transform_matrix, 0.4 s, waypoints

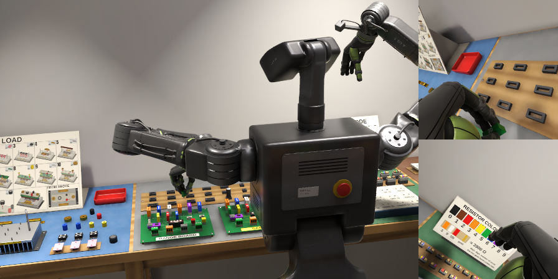R 424 -284 468, 0 0 -100, 100 0 0, 96, tips 15 -12 123, 21 106 124, 4 106 125, -13 107 122, -28 104 102. L 485 298 80, 3 2 -100, -63 -78 -4, 4, tips 15 -37 123, 23 -55 125, 7 -55 125, -10 -42 57, -22 -41 51. Base. Camera -997 371 753, 94 -11 -31, -13 -99 -5
right matrix: -0.002 1.000 -0.004 0.424 1.000 0.002 0.003 -0.284 0.003 -0.004 -1.000 0.468; gripper: 0.096; thumb: 0.015 -0.012 0.123; index: 0.021 0.106 0.124; middle: 0.004 0.106 0.125; ring: -0.013 0.107 0.122; little: -0.028 0.104 0.102
left matrix: 0.779 -0.626 0.034 0.485 -0.627 -0.779 0.024 0.298 0.012 -0.040 -0.999 0.080; gripper: 0.004; thumb: 0.015 -0.037 0.123; index: 0.023 -0.055 0.125; middle: 0.007 -0.055 0.125; ring: -0.010 -0.042 0.057; little: -0.022 -0.041 0.051
base: 0.000 0.000 0.000

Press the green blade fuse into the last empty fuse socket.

right matrix: -0.002 1.000 -0.002 0.424 1.000 0.002 0.002 -0.283 0.002 -0.002 -1.000 0.469
left matrix: 0.987 -0.160 0.000 0.423 -0.160 -0.986 0.037 0.395 -0.006 -0.036 -0.999 0.078; gripper: 0.000; thumb: 0.017 -0.057 0.115; index: 0.022 -0.045 0.120; middle: 0.005 -0.046 0.120; ring: -0.010 -0.042 0.056; little: -0.021 -0.041 0.051
